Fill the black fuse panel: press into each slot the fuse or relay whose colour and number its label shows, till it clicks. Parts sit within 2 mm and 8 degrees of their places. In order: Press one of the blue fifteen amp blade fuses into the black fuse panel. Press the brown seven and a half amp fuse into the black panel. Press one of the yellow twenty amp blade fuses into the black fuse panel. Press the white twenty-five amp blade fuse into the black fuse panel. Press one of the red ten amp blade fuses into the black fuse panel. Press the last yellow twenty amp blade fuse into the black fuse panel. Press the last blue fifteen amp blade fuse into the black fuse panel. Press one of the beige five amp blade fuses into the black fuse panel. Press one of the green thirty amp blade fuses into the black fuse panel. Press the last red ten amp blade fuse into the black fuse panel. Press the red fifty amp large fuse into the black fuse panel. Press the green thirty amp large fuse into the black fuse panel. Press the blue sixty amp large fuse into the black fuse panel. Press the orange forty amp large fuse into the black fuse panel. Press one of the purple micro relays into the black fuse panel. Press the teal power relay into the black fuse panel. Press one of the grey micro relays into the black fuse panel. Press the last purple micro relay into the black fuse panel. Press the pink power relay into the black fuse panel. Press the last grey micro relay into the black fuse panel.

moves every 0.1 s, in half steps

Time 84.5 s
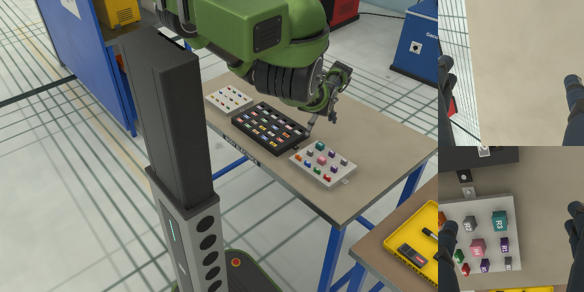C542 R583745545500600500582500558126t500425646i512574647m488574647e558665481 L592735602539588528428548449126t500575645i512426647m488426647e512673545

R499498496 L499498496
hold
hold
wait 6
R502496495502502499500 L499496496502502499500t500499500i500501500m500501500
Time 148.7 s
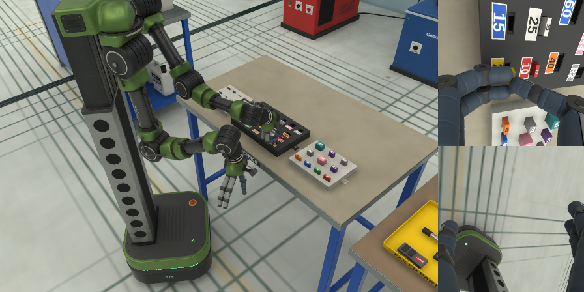C542 R491753462488589456447457427126t500425646i512574647m488574647e418729511 L538757543523596518577471557000t500507629i512493630m488493630e449709583

hold
L497502501497500501500
L497504501494500504500
L497510501
L499514502
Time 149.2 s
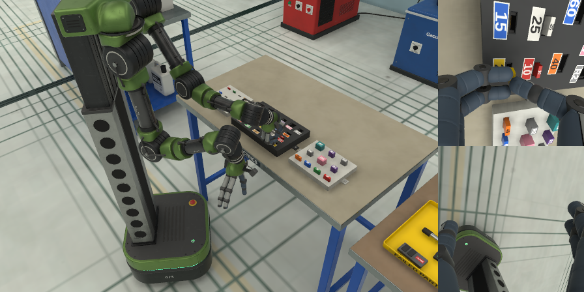C542 R491753462488589456447457427126t500425646i512574647m488574647e418729511 L538758543521596516577473558000t500507629i512493630m488493630e449709584

L499522504
L496530505
L495538507
L492546510
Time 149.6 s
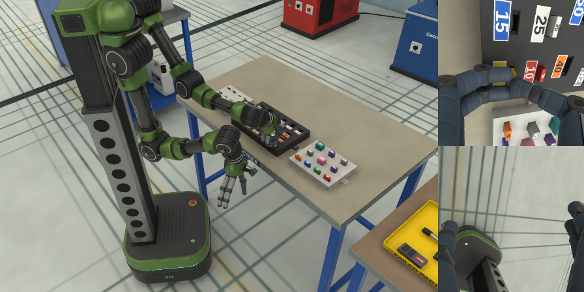C542 R491752462488589456447457427126t500425646i512574647m488574647e418729511 L538761543522596515577473558000t500507628i512493630m488493630e449709584

L490552509
L490552509
L490546509
hold
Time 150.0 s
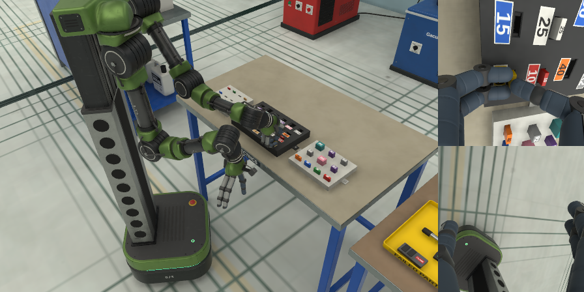C542 R491752462488589456447457427126t500425646i512574647m488574647e419729511 L538762543523596515577473558000t500508626i512493630m488493630e449709584

hold
hold
L502502501500500500500t500498501i500501500m500501500
R502500501 Lt500500501i500499500m500500501
Lt500500501i500499500m500499500
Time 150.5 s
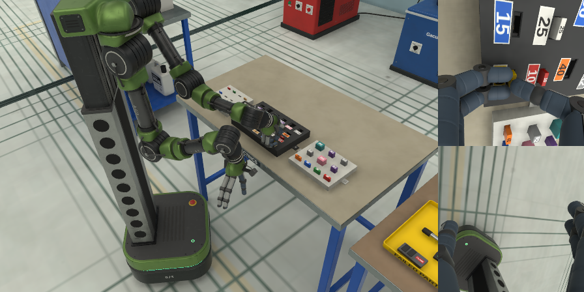C542 R491753462488589456447457427126t500425646i512574647m488574647e419729511 L538762543522596515577473558000t500508626i512493630m488493630e449709584

Lt500501500i500501500m500500499
Lt500501500i500501500m500501499
hold
Lt500500501
Lt500505501i500495500m500495500
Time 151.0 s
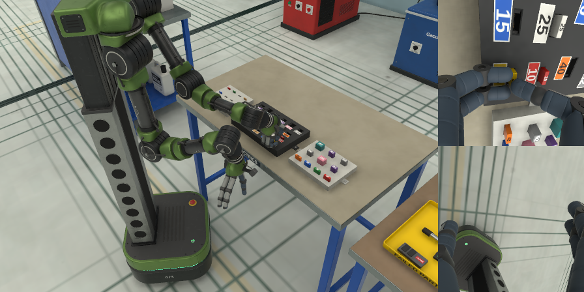C542 R491753462488589456447457427126t500425646i512574647m488574647e418729511 L538762543523596515577473558000t500508626i512493630m488493630e449709584

Lt500506501i500493500
Lt500507501i500493500
Lt500501500i500494501m500496501
L497496503t500498500i500496501
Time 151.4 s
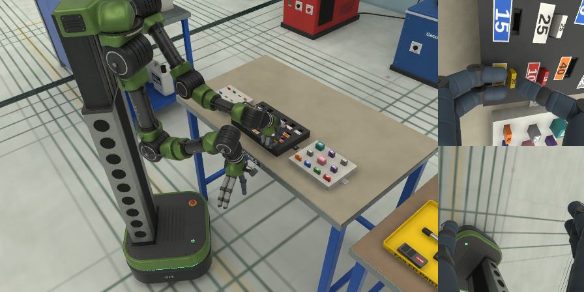C542 R491753462488589456447457427126t500425646i512574647m488574647e418729511 L538762543523596515577473558009t500515627i512488629m488489629e449709584

L495476507
L489456517500500500500
L473454550497500503500t500501500m500498500
L452466587495500507500t500502501i500500501
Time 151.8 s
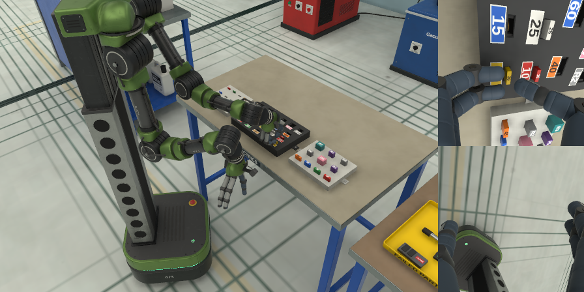C542 R491753462488589456447457427126t500425646i512574647m488574647e418729511 L537758545522596514577474558010t500512627i512485630m488486630e448711586

L434484618494500511500t500503502
L426494632493500512500
L422498637493500512500t500502502
L422502637493500512500
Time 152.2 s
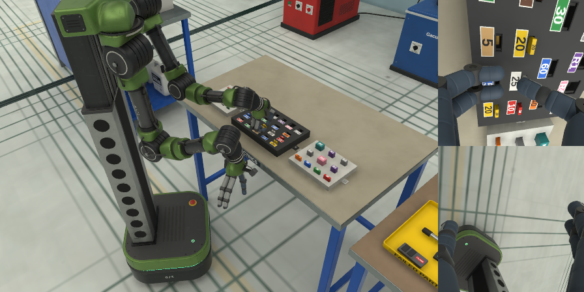C542 R491753462488589456447457427126t500425646i512574647m488574647e418729511 L527756564517598510578480559013t500515629i512485631m488485630e437721600

L422502639492500514500
L422502637492500514500
L422502639492500514500
L422502639493500512500
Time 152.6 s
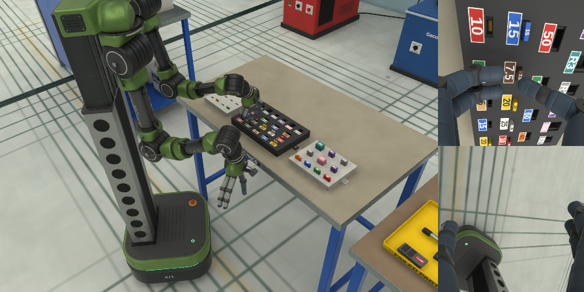C542 R491753462488589456447457427126t500425646i512574647m488574647e418729511 L517756582511599507579488560014t500516629i512485631m488485630e425727614

L422502639
L422502637
L422502637
L420502637
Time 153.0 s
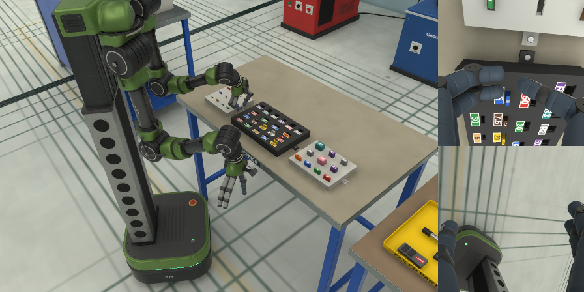C542 R491753462488589456447457427126t500425646i512574647m488574647e418729511 L504757606506600504580493560014t500516629i512485631m488485630e410729623

L420502637
L420502637502500501500
L421502635
L421504635
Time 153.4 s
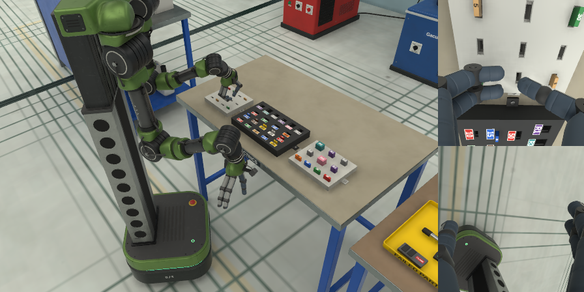C542 R491753462488589456447457427126t500425646i512574647m488574647e418729511 L492757627506600504580493560014t500516629i512485631m488485630e393728626

L422508631
L428516622
L446530591
L466542556
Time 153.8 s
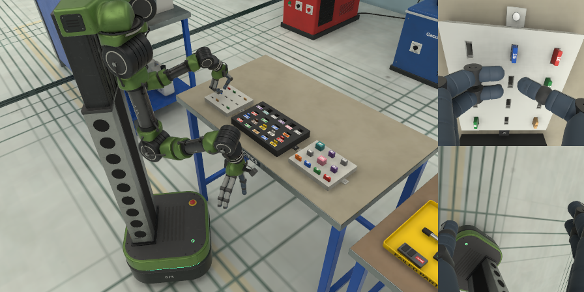C542 R491753462488589456447457427126t500425646i512574647m488574647e419729511 L481760647506600504580493560014t500516629i512485631m488485630e382726620

L484538526
hold
hold
hold
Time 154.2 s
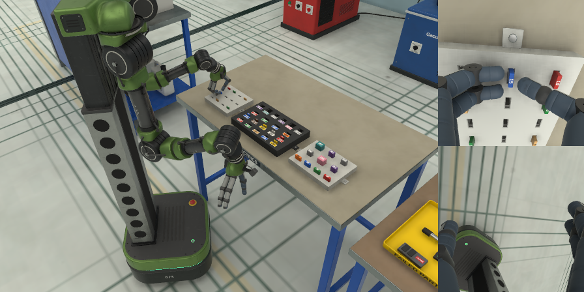C542 R491753462488589456447457427126t500425646i512574647m488574647e419729511 L480764650506600504580493560014t500516629i512485631m488485630e380725618

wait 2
L496500499
Lt500496500i500504500m500504500
Lt500495500i500505500
Lt500495500i500505500m500505500
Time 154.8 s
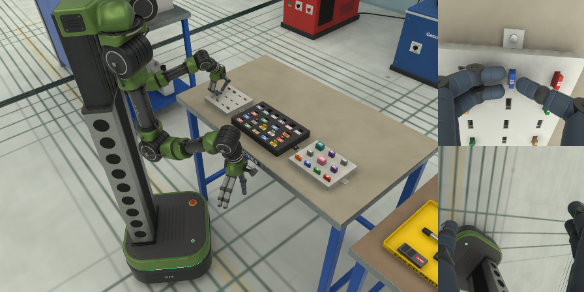C542 R491753462488589456447457427126t500425646i512574647m488574647e419729511 L479765650506600504580493560008t500513629i512487631m488487630e379725618

Lt500495500i500505500m500505500
Lt500495500i500505500m500505500
Lt500495500i500505500m500505500
Lt500499499i500501499m500500499
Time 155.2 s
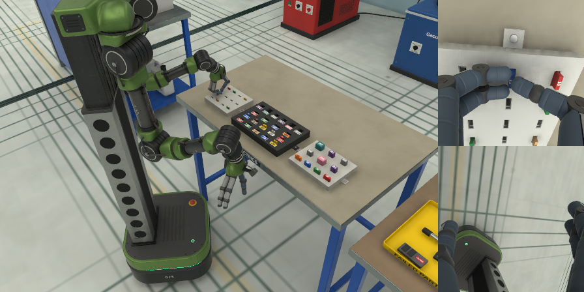C542 R491753462488589456447457427126t500425646i512574647m488574647e419729511 L479764650506600504580493560000t500508630i512492631m488492631e379725618

Lt500498497i500502498m500501498
hold
Lt500497499m500502500
Li500502499
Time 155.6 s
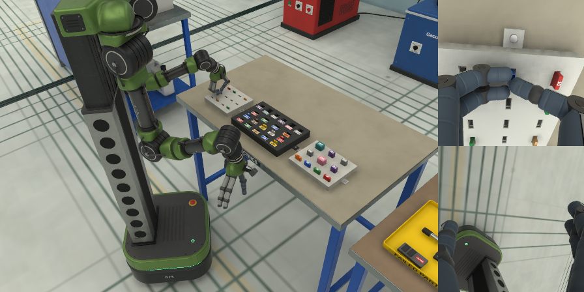C542 R491753462488589456447457427126t500425646i512574647m488574647e419729511 L479764650506600504580493560000t500507628i512493630m488492629e379725618

L498498499
L498496499m500502499
L498478499
L501458498
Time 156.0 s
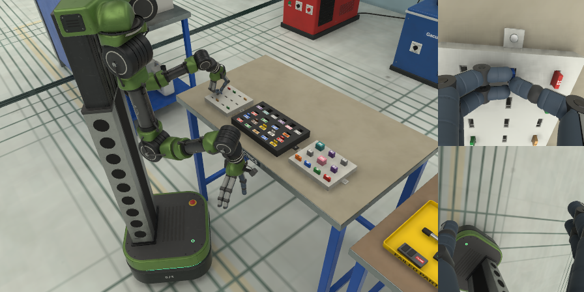C542 R491753462488589456447457427126t500425646i512574647m488574647e419729511 L479764649505600504580493560000t500507629i512493630m488493630e379725618

L510438478
L524434454
L542450418501500496500
L556470391505500491500t500497498i500501500
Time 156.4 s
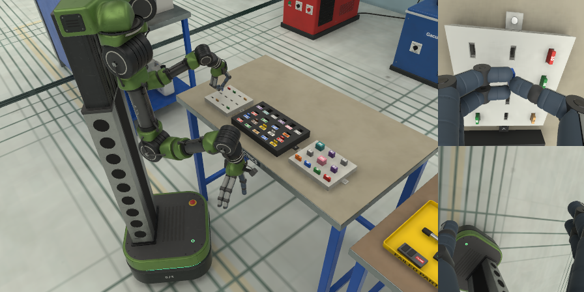C542 R491753462488589456447457427126t500425646i512574647m488574647e419729511 L482755644506600505580492560000t500507629i512493630m488493630e383726621

L566488371509500488500
L569496364509500486500
L570498360509500486500
L569498357508500486500
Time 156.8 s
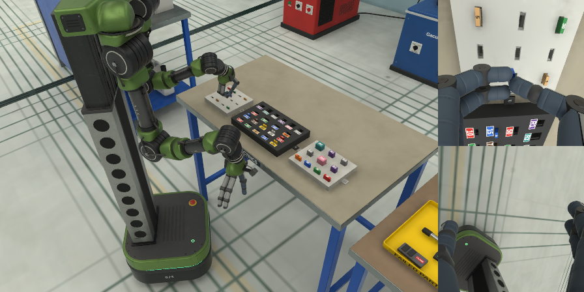C542 R491753462488589456447456427126t500425646i512574647m488574647e419729511 L493753624512599510579484559000t500507629i512493630m488493630e393728628

L569498357508500486500
L569498357508500486500
L568498359509500486500
L570498360509500486500
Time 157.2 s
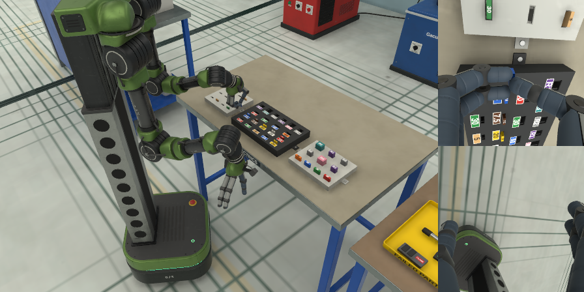C542 R491753462488589456447456427126t500425646i512574647m488574647e418729511 L504753602519597515577476558000t500507629i512493630m488493630e408729624

L570498360
L570498360
L570498360
L570498360
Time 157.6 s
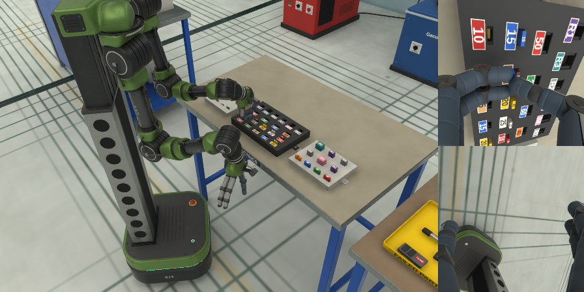C542 R491753462488589456447457427126t500425646i512574647m488574647e418729511 L516753580523596518576471558000t500507629i512493630m488493630e423727611

L571498362
L569500368
L555512395
L537526424
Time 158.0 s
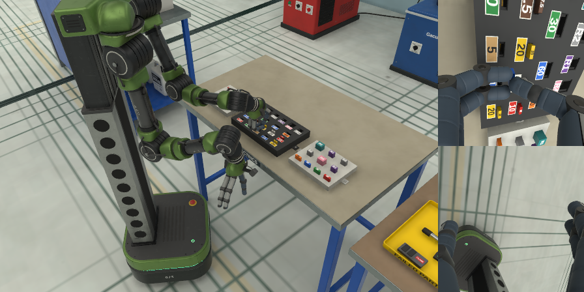C542 R491753462488589456447457427126t500425646i512574647m488574647e418729511 L526754560523596518576471558000t500507629i512493630m488493630e437720597

L517526460
hold
L500506496
hold
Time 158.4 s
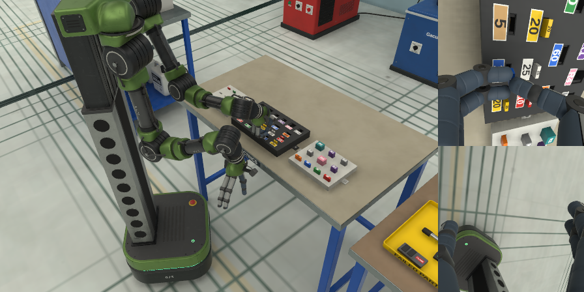C542 R491753462488589456447457427126t500425646i512574647m488574647e418729511 L529757554523596518576471558000t500507629i512493630m488493630e440718593

hold
hold
L499498502497502501500
L499498502494502504500
L499504502
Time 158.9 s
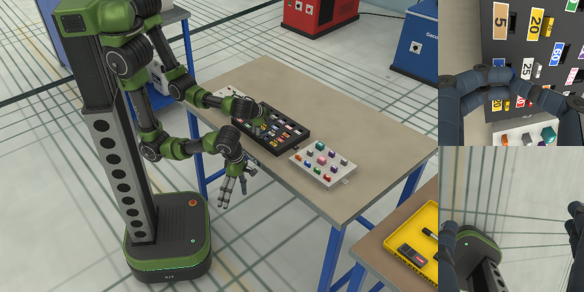C542 R491753462488589456447457427126t500425646i512574647m488574647e418729511 L529757554522596517577472557000t500507629i512493630m488493630e440718593

L499512504
L499522504
L498530506
L497536507
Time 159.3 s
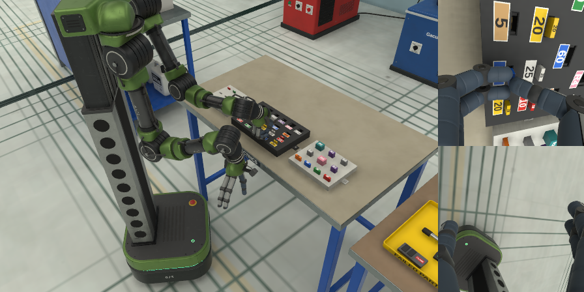C542 R491753462488589456447457427126t500425646i512574647m488574647e418729511 L529760554522596515577474558000t500507629i512493630m488493630e440718594

L495544509
L493550508
L493552508t500498501i500503499
hold
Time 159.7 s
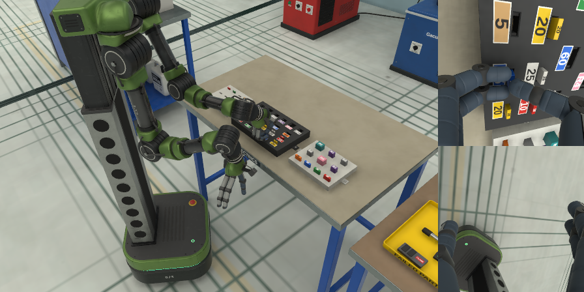C542 R491753462488589456447457427126t500425646i512574647m488574647e418729511 L529761555523596515577473558000t500507625i512492631m488491630e440718594

hold
hold
L491544507
hold
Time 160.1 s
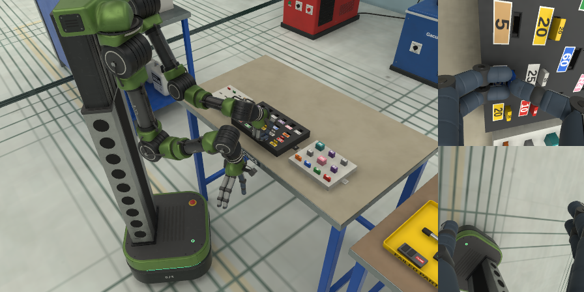C542 R491753462488589456447457427126t500425646i512574647m488574647e418729511 L529762555523596514577473558000t500507625i512492630m488492630e440718594

hold
L496522505t500499502i500501500m500501500
L499504502t500499500i500499500m500499500
L499480504t500502500i500498500m500498500
L495460513t500503500i500496500m500497500
